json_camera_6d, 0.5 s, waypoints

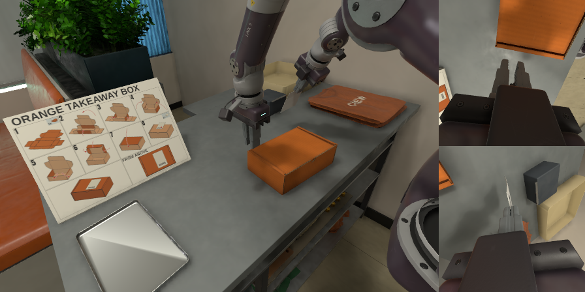R 279 -203 820, -10 41 91, -52 -80 30, 0. L 92 -14 660, 14 78 61, 57 44 -69, 14. Base. Camera 498, -7 -83 -56
{"right": {"position": [0.279, -0.203, 0.820], "rotation": [-0.850, 0.442, -0.287, -0.518, -0.800, 0.303], "gripper": 0.000}, "left": {"position": [0.092, -0.014, 0.660], "rotation": [0.811, -0.442, 0.383, 0.569, 0.445, -0.692], "gripper": 0.014}, "base": [0.000, 0.000, 0.000]}

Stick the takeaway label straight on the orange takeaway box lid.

{"right": {"position": [0.243, -0.093, 0.669], "rotation": [-0.829, 0.371, -0.419, -0.447, -0.890, 0.096], "gripper": 0.000}, "left": {"position": [0.092, -0.013, 0.660], "rotation": [0.811, -0.442, 0.383, 0.569, 0.446, -0.690], "gripper": 0.014}, "base": [0.000, 0.000, 0.000]}
